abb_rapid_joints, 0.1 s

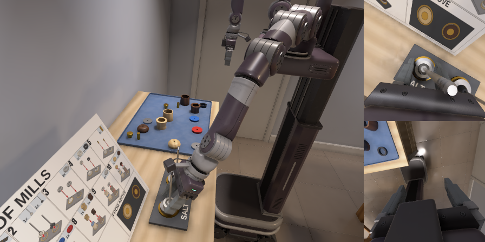R joints 7 11 43 127 -9 -2 2, 266 -211 1064, 0 0 -100, 0 -100 0, 94. L joints 61 93 6 43 54 23 92, 412 669 886, 47 17 -87, 35 -94 0, 48. Torso joints 916. Base. Camera 347 1103 1431, 9 -85 -52, -98 -16 8
T_ROB_R: MoveAbsJ [6.9,11.0,43.5,127.3,-9.1,-1.7,2.2], vmax, fine, tool0;
T_ROB_R: g_MoveTo 94.0;
T_ROB_L: MoveAbsJ [60.7,92.5,6.5,43.0,54.5,23.5,91.5], vmax, fine, tool0;
T_ROB_L: g_MoveTo 47.8;
Set_torso [916.1];
Set_base [0.0,0.0,0.0];

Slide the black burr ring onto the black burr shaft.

T_ROB_R: MoveAbsJ [6.9,11.0,43.5,127.3,-9.2,-1.8,2.1], vmax, fine, tool0;
T_ROB_L: MoveAbsJ [61.3,89.6,9.3,44.7,57.5,22.9,87.9], vmax, fine, tool0;
